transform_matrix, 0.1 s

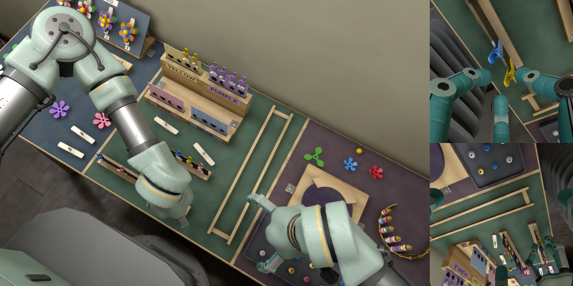R 366 -219 199, 6 17 -98, -62 78 9, 135, tips 0 -76 146, 65 37 147, -65 38 146. L 316 -3 87, 0 0 -100, 100 1 0, 30, tips 0 26 147, 18 -10 147, -20 -11 146. Base. Camera 224 -139 897, 32 16 -93, 51 -86 3
right matrix: -0.780 -0.622 0.062 0.366 -0.606 0.777 0.167 -0.219 -0.152 0.092 -0.984 0.199; gripper: 0.135; thumb: 0.000 -0.076 0.146; index: 0.065 0.037 0.147; middle: -0.065 0.038 0.146
left matrix: -0.005 1.000 0.003 0.316 1.000 0.005 0.004 -0.003 0.004 0.003 -1.000 0.087; gripper: 0.030; thumb: 0.000 0.026 0.147; index: 0.018 -0.010 0.147; middle: -0.020 -0.011 0.146
base: 0.000 0.000 0.000

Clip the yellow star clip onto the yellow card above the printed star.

right matrix: -0.780 -0.622 0.063 0.366 -0.606 0.777 0.167 -0.219 -0.152 0.092 -0.984 0.199; middle: -0.066 0.038 0.146
left matrix: -0.005 1.000 0.002 0.316 1.000 0.005 0.004 -0.003 0.004 0.002 -1.000 0.087; gripper: 0.024; index: 0.013 -0.007 0.147; middle: -0.016 -0.009 0.146
